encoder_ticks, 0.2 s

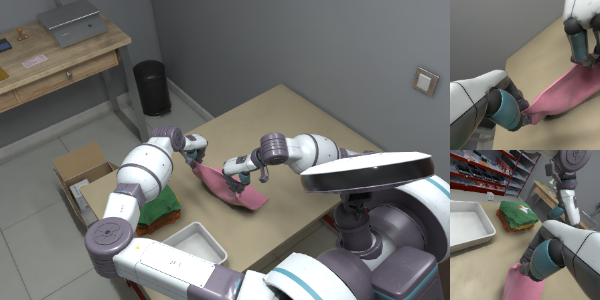R joints 69 39 -42 130 43 -88 33, 617 -61 161, 5 3 -100, 87 50 6, 0, tips 20 47 153, 25 65 155, 5 62 154. L joints 116 31 -95 86 100 -47 -31, 815 -28 164, 15 1 -99, -19 98 -1, 0, tips 22 -46 154, 30 -64 155, 6 -61 154. Torso joints 437. Base. Camera -141 536 1307, 57 -42 -70, -63 -77 -5
2828,2492,1565,3529,2532,1052,2425,0,20,47,153,25,65,155,5,62,154,3370,2400,970,3027,3189,1511,1692,0,22,-46,154,30,-64,155,6,-61,154,437,0,0,2048

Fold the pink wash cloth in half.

2827,2475,1543,3524,2514,1059,2427,0,24,75,142,29,43,146,6,54,150,3358,2420,972,3037,3188,1513,1677,0,24,-67,146,29,-49,150,6,-56,152,437,0,0,2048
